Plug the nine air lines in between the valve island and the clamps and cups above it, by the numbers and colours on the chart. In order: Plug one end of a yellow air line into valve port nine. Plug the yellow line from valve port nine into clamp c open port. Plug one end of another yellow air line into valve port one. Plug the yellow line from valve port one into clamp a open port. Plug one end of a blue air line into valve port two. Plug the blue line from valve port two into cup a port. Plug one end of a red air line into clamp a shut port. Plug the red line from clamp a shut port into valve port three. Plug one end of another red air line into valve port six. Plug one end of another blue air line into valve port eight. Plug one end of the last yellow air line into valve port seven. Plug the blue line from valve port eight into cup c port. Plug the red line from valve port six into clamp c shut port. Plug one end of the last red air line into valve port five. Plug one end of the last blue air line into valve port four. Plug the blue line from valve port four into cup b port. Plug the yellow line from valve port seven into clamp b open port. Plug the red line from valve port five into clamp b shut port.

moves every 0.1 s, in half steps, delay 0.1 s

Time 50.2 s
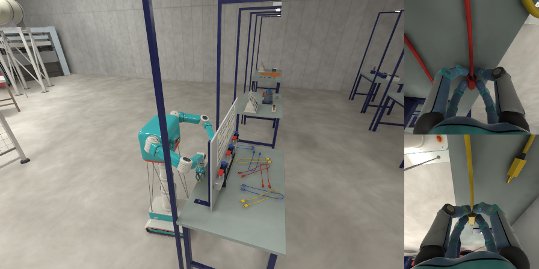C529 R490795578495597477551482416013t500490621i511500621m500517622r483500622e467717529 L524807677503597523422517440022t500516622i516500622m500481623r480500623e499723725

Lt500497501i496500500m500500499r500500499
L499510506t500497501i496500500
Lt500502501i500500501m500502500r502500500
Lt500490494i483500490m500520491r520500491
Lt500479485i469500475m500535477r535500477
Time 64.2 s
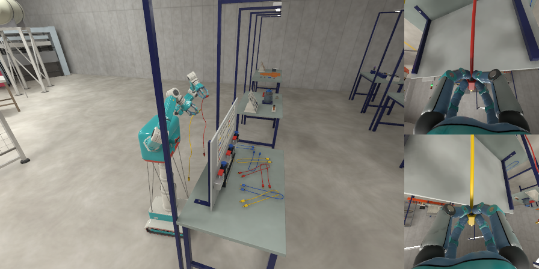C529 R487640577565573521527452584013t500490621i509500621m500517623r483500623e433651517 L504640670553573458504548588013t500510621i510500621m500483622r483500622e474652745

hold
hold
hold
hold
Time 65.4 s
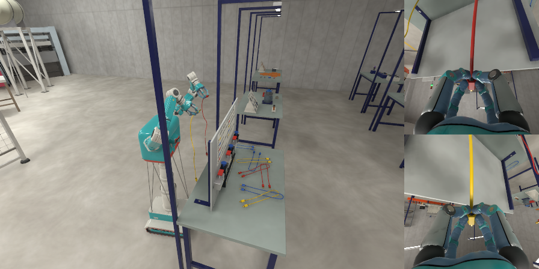C529 R487640577565573521527452584013t500490621i509500621m500517623r483500623e433651517 L504640670553573458504548588013t500510621i510500621m500483622r483500622e474652745

hold
hold
hold
hold
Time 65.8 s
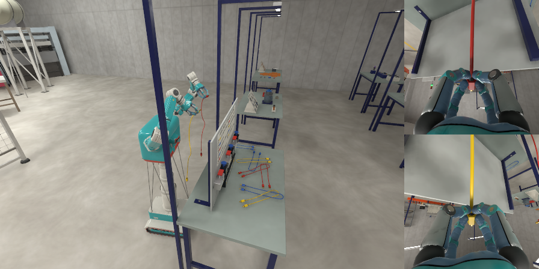C529 R487640577565573521527452584013t500490621i509500621m500517623r483500623e433651517 L504640670553573458504548588013t500510621i510500621m500483622r483500622e474652745

hold
hold
hold
hold
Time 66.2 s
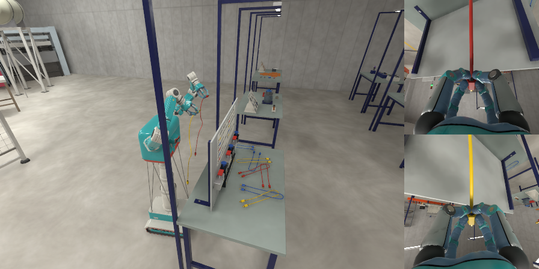C529 R487640577565573521527452584013t500490621i509500621m500517623r483500623e433651517 L504640670553573458504548588013t500510621i510500621m500483622r483500622e474652745

hold
hold
hold
hold
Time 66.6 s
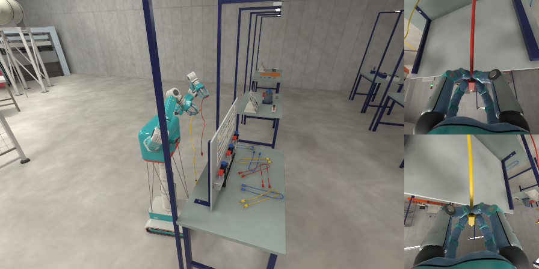C529 R487640577565573521527452584013t500490621i509500621m500517623r483500623e433651517 L504640670553573458504548588013t500510621i510500621m500483622r483500622e474652745

hold
hold
hold
hold
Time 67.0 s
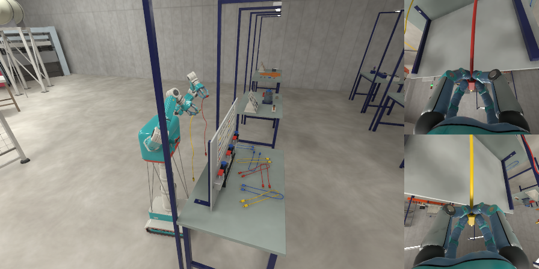C529 R487640577565573521527452584013t500491621i509500621m500517623r483500623e433651517 L504640670553573458504548588013t500510621i510500621m500483622r483500622e474652745

hold
hold
hold
hold
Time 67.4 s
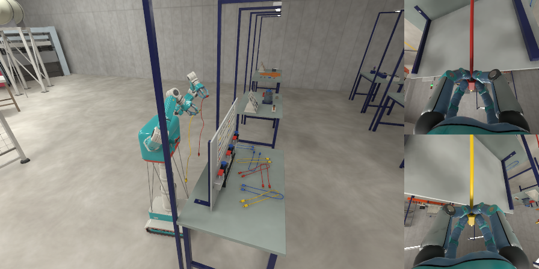C529 R487640577565573521527452584013t500491621i509500621m500517623r483500623e433651517 L504640670553573458504548588013t500510621i510500621m500483622r483500622e474652745

hold
hold
hold
hold
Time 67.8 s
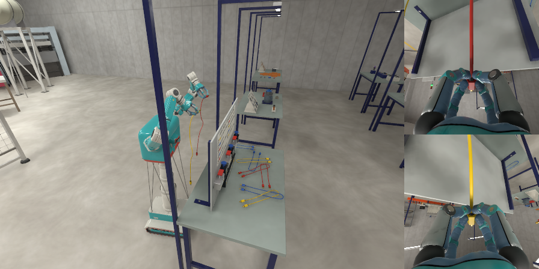C529 R487640577565573521527452584013t500491621i509500621m500517623r483500623e433651517 L504640670553573458504548588013t500510621i510500621m500483622r483500622e474652745

hold
hold
hold
hold
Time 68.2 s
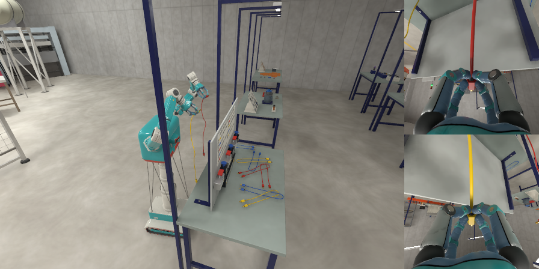C529 R487640577565573521527452584013t500491621i509500621m500517623r483500623e433651517 L504640670553573458504548588013t500510621i510500621m500483622r483500622e474652745

hold
hold
hold
hold
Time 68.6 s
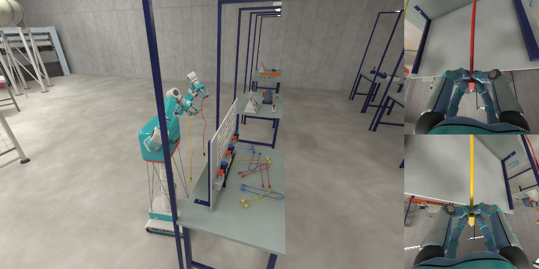C529 R487640577565573521527452584013t500491621i509500621m500517623r483500623e433651517 L504640670553573458504548588013t500510621i510500621m500483622r483500622e474652745

hold
hold
hold
hold
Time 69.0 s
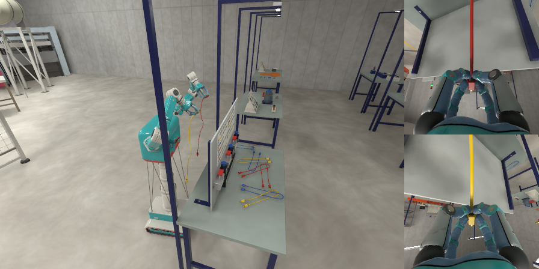C529 R487640577565573521527452584013t500491621i509500621m500517623r483500623e433651517 L504640670553573458504548588013t500510621i510500621m500483622r483500622e474652745

hold
hold
hold
hold
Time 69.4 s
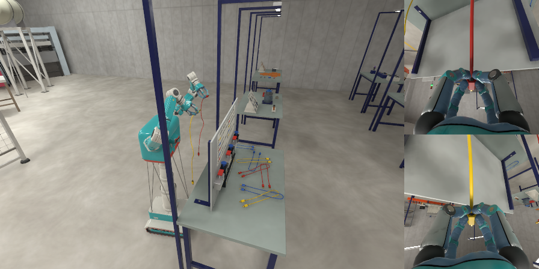C529 R487640577565573521527452584013t500491621i509500621m500517623r483500623e433651517 L504640670553573458504548588013t500510621i510500621m500483622r483500622e474652745

hold
hold
hold
hold
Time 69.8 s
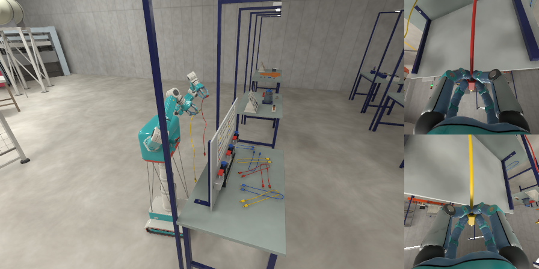C529 R487640577565573521527452584013t500491621i509500621m500517623r483500623e433651517 L504640670553573458504548588013t500510621i510500621m500483622r483500622e474652745

hold
hold
hold
hold
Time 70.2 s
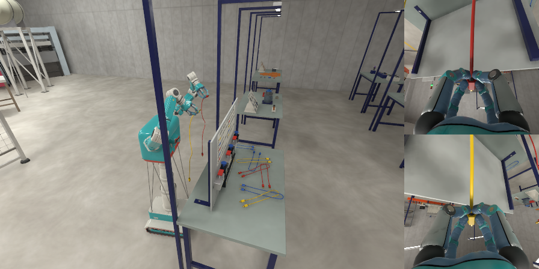C529 R487640577565573521527452584013t500491621i509500621m500517623r483500623e433651517 L504640670553573458504548588013t500510621i510500621m500483622r483500622e474652745

hold
hold
hold
hold
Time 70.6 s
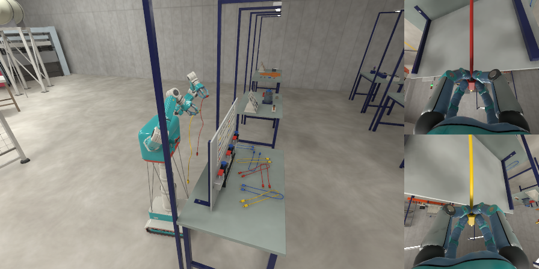C529 R487640577565573521527452584013t500491621i509500621m500517623r483500623e433651517 L504640670553573458504548588013t500510621i510500621m500483622r483500622e474652745

hold
B500500502
B498500508
B494500519
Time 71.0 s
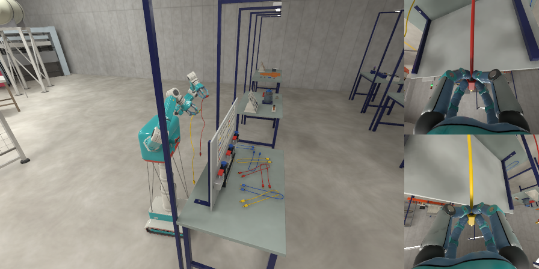C529 R487640577564573522526452584013t500491621i509500621m500517623r483500623e434651517 L504640671553573458503548588013t500510621i510500621m500483622r483500622e473652745

R496498503 B491500532
L491494504 B488501543
B485502552
B482503563
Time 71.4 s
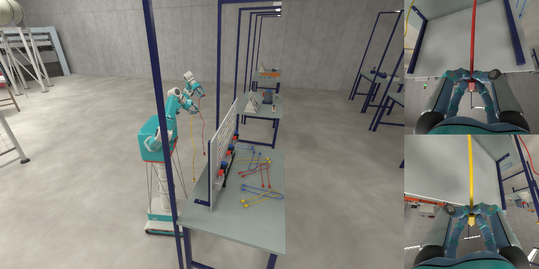C529 R487640584563573527519452586013t500491621i509500621m500517623r483500623e439651519 L496640679557573462496548588013t500510621i510500621m500483622r483500623e462652750

R502498501500498500500 B480503574
L495498502 B479504584
R497496501 B478505593
B477506601
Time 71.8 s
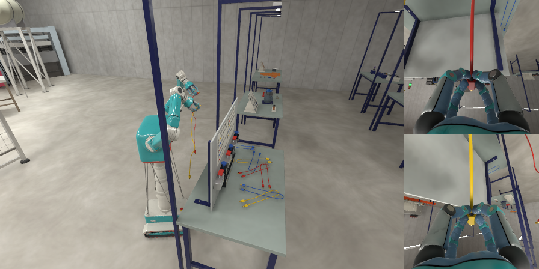C529 R487640598557573538504452588013t500491621i509500621m500517623r483500623e449651525 L479640693562573472482548586013t500510621i510500621m500483622r483500623e436652757

L499498502 B477507607
B478509607
B480511604
B481512602
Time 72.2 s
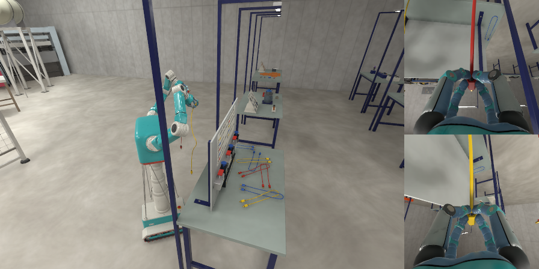C529 R484640616547573549485452586013t500491621i509500621m500517623r483500623e462651537 L456640707567573486464548580013t500510621i510500621m500483622r483500623e400652760

B483514596
B485515589
B488517580
B490518568
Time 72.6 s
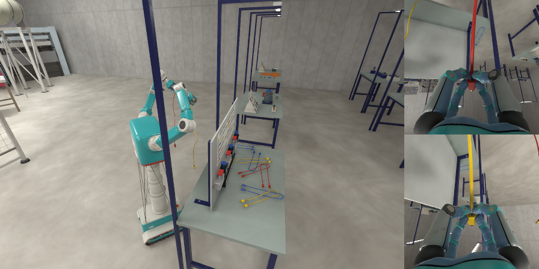C529 R479640632538573557469452582013t500491621i509500621m500517623r483500623e473651550 L435640716568573499449548572013t500510621i510500621m500483622r483500623e369652757

B493519552
L503498499 B496521537
Rt500520486i472500477m500467476r533500476 B498522520
R501498498t500519487i473500479m500469478r531500478 L504498500 B497523507
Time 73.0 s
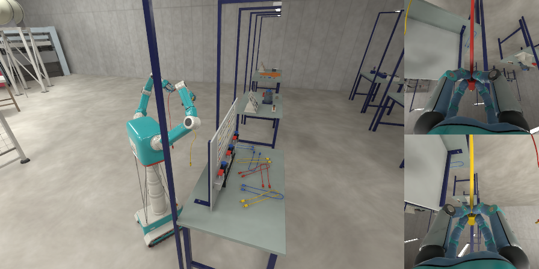C529 R478640642531573561460452578013t500491621i509500621m500517623r483500623e482651562 L424640721568573507441548565013t500510621i510500621m500483622r483500623e350652753

B494523506
R494496495501502498500 B490523510
B486522520
R495498497500500500500 L493496496 B483521531
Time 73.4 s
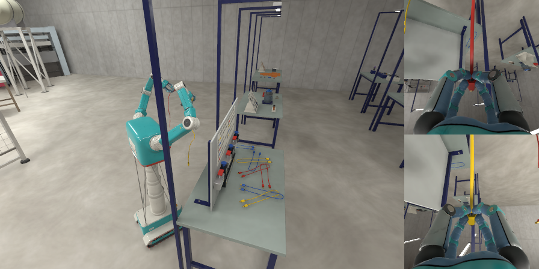C529 R476640639532573560462452579013t500491621i509500621m500517623r483500623e479651559 L424640719568573506442548566013t500509621i509500621m500483623r483500623e351652752

B480521539
R500498500 Lt500481486i471500476m500532476r533500476 B476520545
Lt500482488i473500479m500531479r531500479 B473520549
B470520552
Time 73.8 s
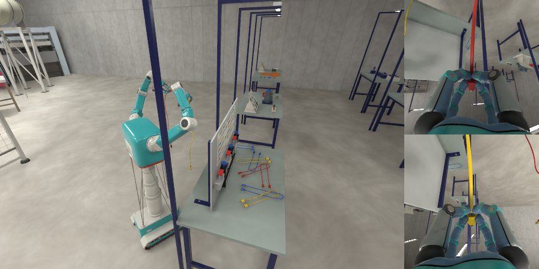C529 R469640638530573561459452577013t500491621i509500621m500517623r483500623e474651557 L414640715568573508440548564013t500509621i509500621m500483622r483500623e341652747

B466520555
R498498499 L498498499t500481486i471500476m500532476r533500476 B463520558
Lt500482488i473500479m500531479r531500479 B460520560
B457520563
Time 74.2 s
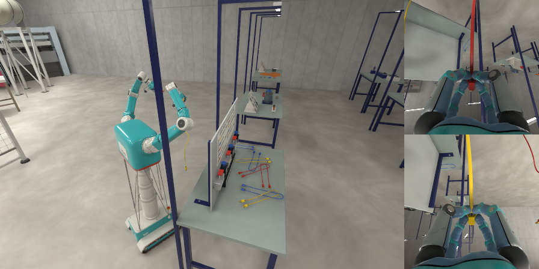C529 R456640637525573564453452574013t500491621i509500621m500517623r483500623e469651557 L395640709567573514435548559013t500509621i509500621m500483623r483500623e322652736

B454520565
L496496498 B451520567
B447520570
B445519572
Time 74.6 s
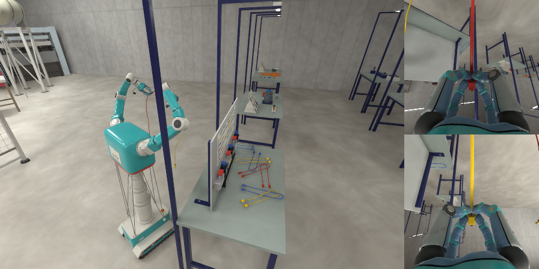C529 R440640634518573566445452568013t500491621i509500621m500517623r483500623e462651556 L371640700565573521429548552013t500509621i509500621m500483623r483500623e296652719

B443520573
B440520576
R500498500 B437519578
B435520580
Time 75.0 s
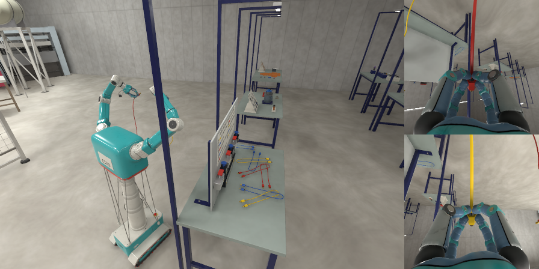C529 R421640628509573568436452560013t500491621i509500621m500517623r483500623e453651554 L344640684562573529423548542013t500509621i509500621m500483623r483500623e268652694

B432519582
B430520583
L499498497 B428520584
Rt500521485i470500475m500465474r535500474 B426520586
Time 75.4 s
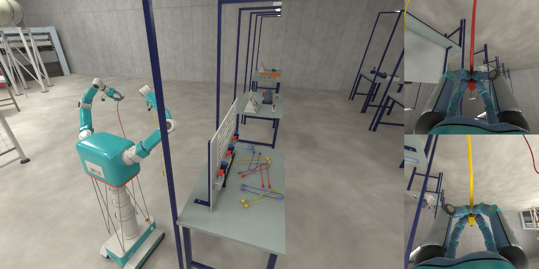C529 R400640619498573568428452550013t500491621i509500621m500517623r483500623e443651551 L315640662556573539417548529013t500509621i509500621m500483623r483500623e239652660

R498498499t500519487i473500479m500469478r531500478 Lt500479485i470500474m500534474r534500474 B424520588
Lt500477482i467500470m500537470r537500470 B423520589
Lt500475479i465500465m500539465r540500465 B423520588
B423520590
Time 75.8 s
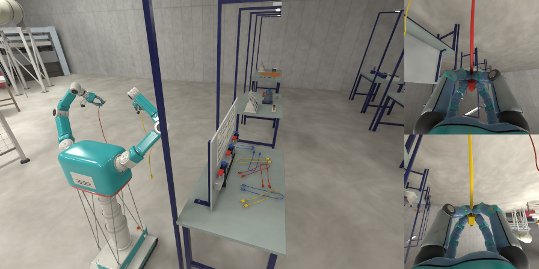C529 R378640604487573567420452537013t500491621i509500621m500517623r483500623e432651545 L287640632549573548414548515012t500509621i509500621m500483623r483500623e212652618

R502498501t500520486i472500477m500467476r533500476 B422520592
Rt500519487i473500479m500469478r531500478 Lt500479484i468500473m500536472r536500472 B423520592
Lt500483488i473500479m500531478r531500478 B423520592
B423519594
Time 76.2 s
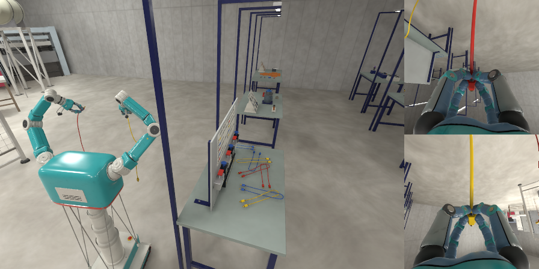C529 R358640584475573563415452522013t500491621i509500621m500517623r483500623e422651535 L263640595540573556412548499012t500509621i509500621m500483623r483500623e193652568

B424520593
Lt500480485i470500475m500534474r534500474 B425519594
Rt500520486i472500477m500467476r533500476 Lt500481486i471500477m500532476r533500476 B426519594
Rt500519487i473500479m500469478r531500478 Lt500479484i468500473m500535472r536500472 B426518596
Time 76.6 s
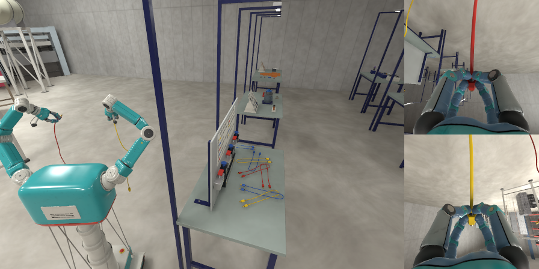C529 R341640560463573558413452506013t500491621i509500621m500517623r483500623e414651524 L246640554529573562414548483012t500509621i509500621m500483623r483500623e182652514

Rm500468478r532500478 Li468500472m500536471 B427518594
Rt500520486i472500477m500467476r533500476 Lm500535472 B427517593
Lt500482488i473500479m500531478r531500478 B426517594
Rt500519487i474500479m500469478r531500478 B426517593
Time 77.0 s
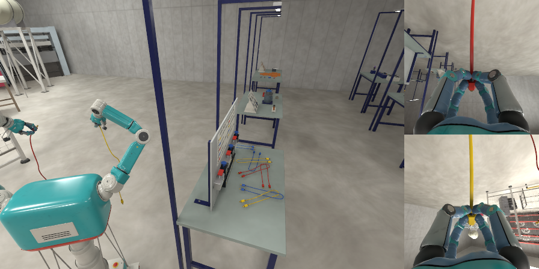C529 R329640535453573550413452489013t500491621i509500621m500517623r483500623e407651513 L237640511516573566419548467012t500509621i509500621m500483623r483500623e181652460

Rt500520486i472500477m500467476r533500476 Lt500480485i470500475m500534474r534500474 B427517591
Rt500519487i474500479m500469478r531500478 Lt500482488i473500479m500531479r531500479 B428517590
Lt500481486i471500477m500532476r533500476 B429516591
Lm500533476 B431516590
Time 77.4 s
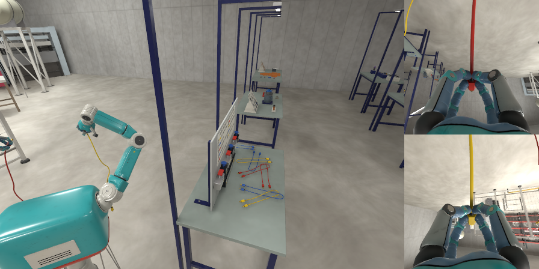C529 R323640509445573541416452474013t500490621i509500621m500517623r483500623e403651501 L236640469504573568426548453012t500509621i509500621m500483623r483500623e191652408

Ri473500479m500468478r532500478 B430516589
Lm500532476 B432516586
Rm500469478r531500478 Lm500533476 B433516584
Lt500482488i473500479m500531478r531500478 B435516583
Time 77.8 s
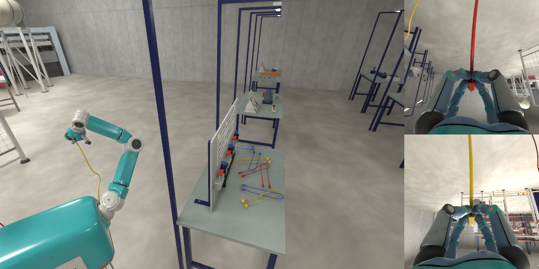C529 R320640481439573530423452459013t500490621i509500621m500517623r483500623e400651487 L243640425492573568436548440012t500509621i509500621m500483623r483500623e212652352

B436516582
R502498501 B438515582
B440516578
B441516576
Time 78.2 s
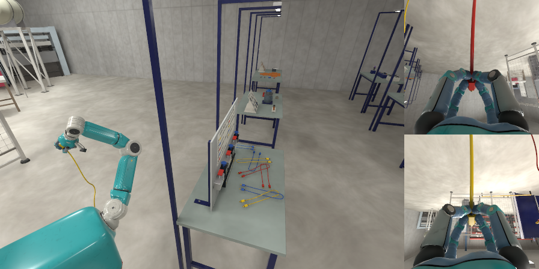C529 R322640461435573522429452449013t500490621i509500621m500517623r483500623e400651479 L252640396483573566444548432012t500509621i509500621m500483623r483500623e228652324

B444516574
B447516572
B449516570
B451516568
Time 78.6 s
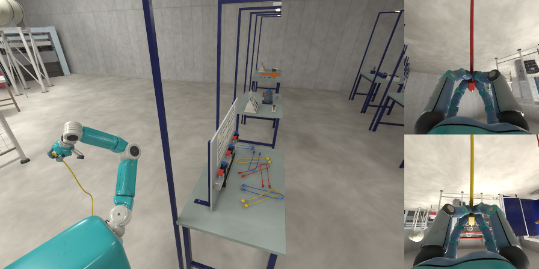C529 R326640443433573513436452440013t500490621i509500621m500517623r483500623e402651470 L265640370475573563453548426012t500509621i509500621m500483623r483500623e251652294

B454517565
L501498503 B456517563
B460518559
B463518557
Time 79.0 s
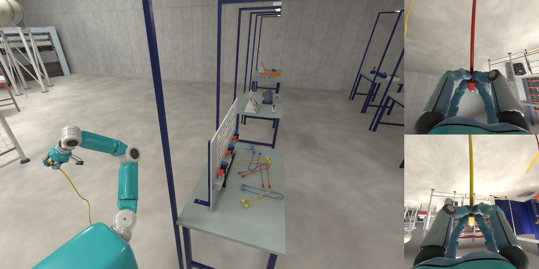C529 R331640428432573506442452434013t500490621i509500621m500517623r483500623e403651463 L277640350468573561461548421012t500509621i509500621m500483623r483500623e272652272

B466518555
B468518553
R502498501 B471519549
B475519546
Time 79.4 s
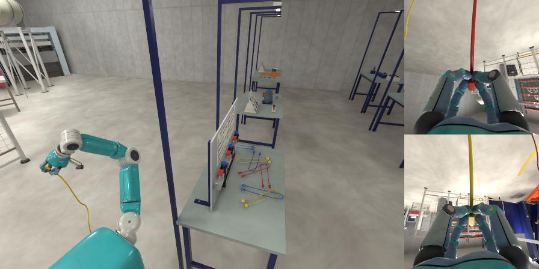C529 R335640418432573501447452430013t500491621i509500621m500517623r483500623e405651457 L288640335464573558467548419012t500509621i509500621m500483623r483500623e291652255

B479520543
B482520541
B485520538
B489521535
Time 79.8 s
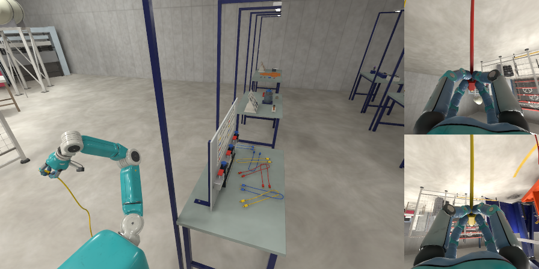C529 R337640413432573498450452428013t500491621i509500621m500517623r483500623e405651455 L293640329461573556471548417012t500509621i509500621m500483623r483500623e300652249

hold
L497498501
R496500503
hold
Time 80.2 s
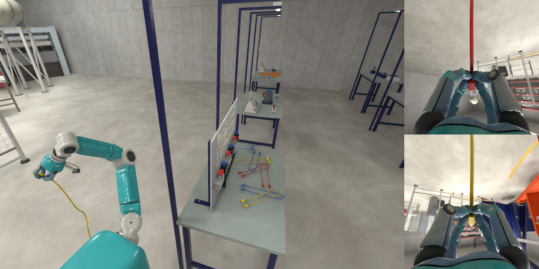C529 R333640411432573495454452426013t500491621i509500621m500517623r483500623e400651455 L293641324459573554475548416012t500509621i509500621m500483623r483500623e304652244

hold
L505496498
hold
hold
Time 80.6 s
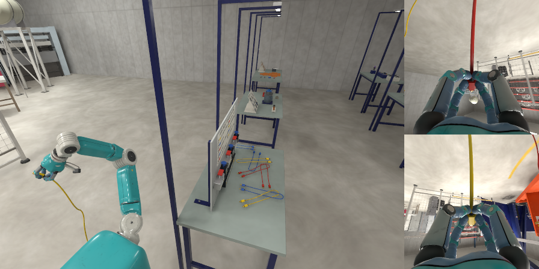C529 R334640410432573495454452426013t500491621i509500621m500517623r483500623e400651455 L294640324459573554475548416012t500509621i509500621m500483623r483500623e305652245

hold
hold
B500500500
Ri473500478m500468477r532500477 B499500501
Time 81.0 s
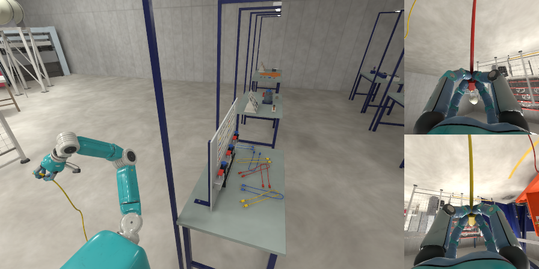C529 R334640410432573495454452425013t500491621i509500621m500517623r483500623e400651455 L295640324459573554475548416012t500509621i509500621m500483623r483500623e305652244

Ri474500479m500469478r531500478 B495500502
B491500504
B488500507
B485500511
